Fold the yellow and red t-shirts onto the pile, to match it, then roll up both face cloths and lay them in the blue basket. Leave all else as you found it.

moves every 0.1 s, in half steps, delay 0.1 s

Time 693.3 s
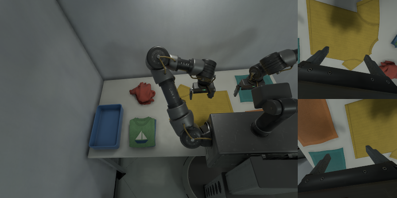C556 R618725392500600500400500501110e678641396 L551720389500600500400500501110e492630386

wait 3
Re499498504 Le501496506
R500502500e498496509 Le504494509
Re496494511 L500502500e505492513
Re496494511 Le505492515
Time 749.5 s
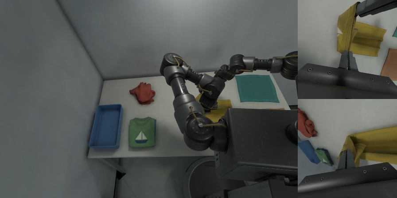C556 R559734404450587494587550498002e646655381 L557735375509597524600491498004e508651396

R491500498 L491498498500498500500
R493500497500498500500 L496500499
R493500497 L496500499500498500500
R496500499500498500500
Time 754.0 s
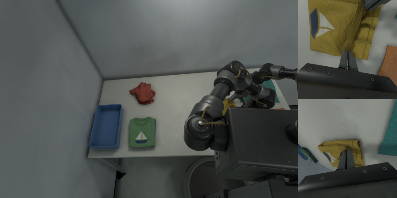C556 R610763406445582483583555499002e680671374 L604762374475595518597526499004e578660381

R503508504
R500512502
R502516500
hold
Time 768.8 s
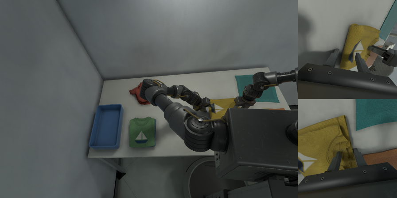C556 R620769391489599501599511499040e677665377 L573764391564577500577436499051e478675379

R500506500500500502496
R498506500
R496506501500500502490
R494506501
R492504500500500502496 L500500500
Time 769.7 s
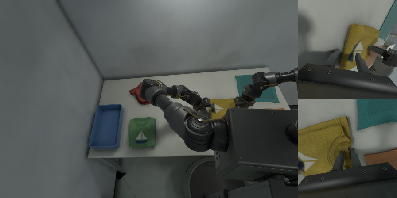C556 R619769391488599501599512499022e676665377 L573764391564577500577436499051e478675379

R490504500
R492504500500500502495
R494504499
R496504499500500500496
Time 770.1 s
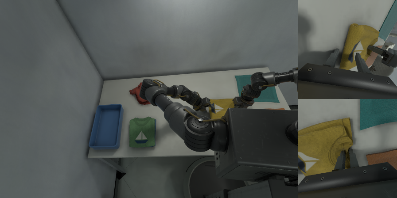C556 R618769391488599501599512499014e675665377 L573764391564577500577436499051e478675379

R496504499
R496504499500498500497
R496506499
R496506499
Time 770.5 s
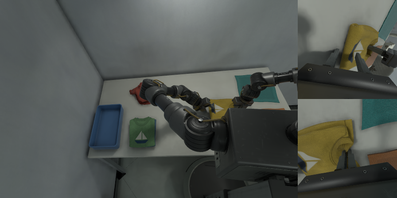C556 R617769391488599501599512499006e674665377 L573764391564577500577436499051e478675379

R494506499
hold
R496504499
hold
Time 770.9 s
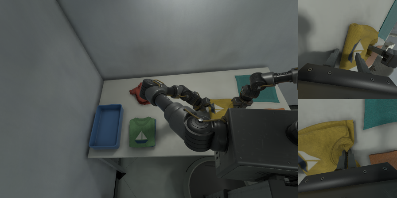C556 R616769391488599501599512500006e673665377 L573764391564577500577436499051e478675379

R500506498
hold
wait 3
L506500501
L512500499
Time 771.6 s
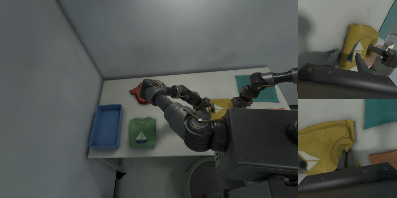C556 R616769391488599501599512500006e673666377 L573764391564577500577436499051e478675379

L515500501
L515500501
L515500501
L515500501
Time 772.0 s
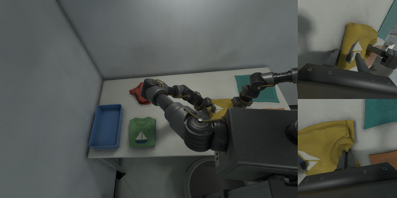C556 R616769391488599501599512500006e673666377 L576764391564577500577436499051e480676380

L515500501
L516500501
hold
hold
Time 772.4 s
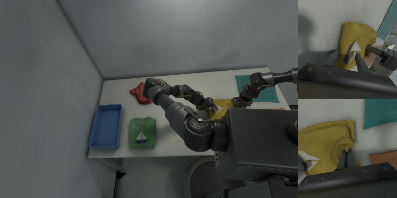C556 R616769391488599501599512500006e673666377 L578764391564577500577436499051e482676381

hold
hold
hold
L500500502498502500500
hold
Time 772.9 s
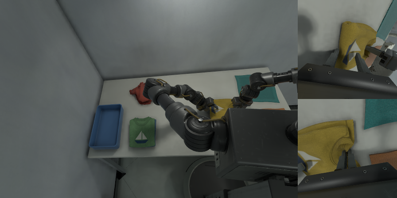C556 R616769391488599501599512500006e673666377 L579764391564577500577436499051e482677381

L500500502500500500500
hold
hold
hold
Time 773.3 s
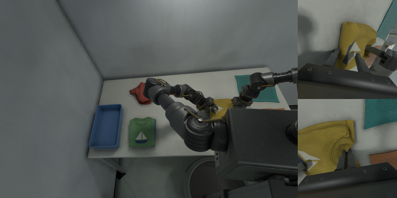C556 R616769391488599501599512500006e673666377 L579764391564577499577436499051e482676381

hold
L496504501500500500493
L492508502500500500487
L490510502
L492508500500500500493
L492506500
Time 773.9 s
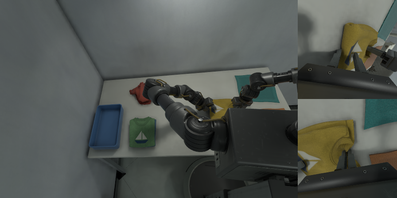C556 R616769391488599501599512500006e673666377 L577765392564577499577436499031e482677380

L492506500500500500494
L494506501
L496506501500500500494
L496504501
